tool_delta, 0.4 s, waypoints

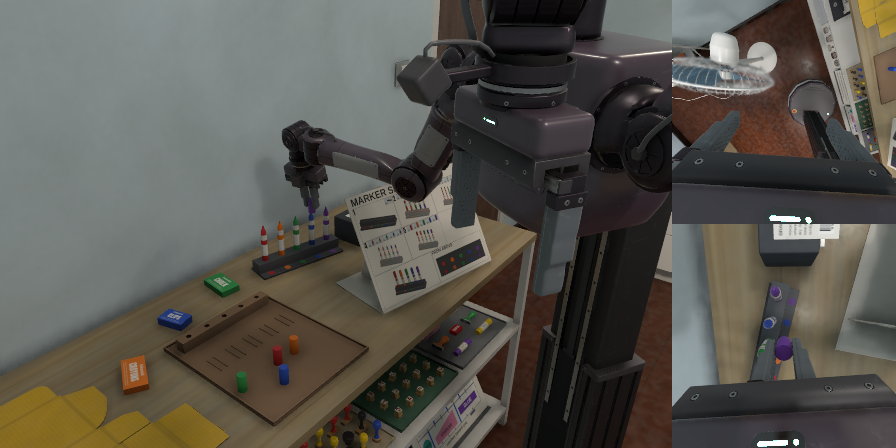R -76 663 1475, 13 98 17, 81 -1 -58, 19. L 135 230 428, 0 100 0, -34 0 94, 110. Base. Camera 1647, -1 44 90, 100 1 0

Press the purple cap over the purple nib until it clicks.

R569486524499500504481 L500501500 B500500500
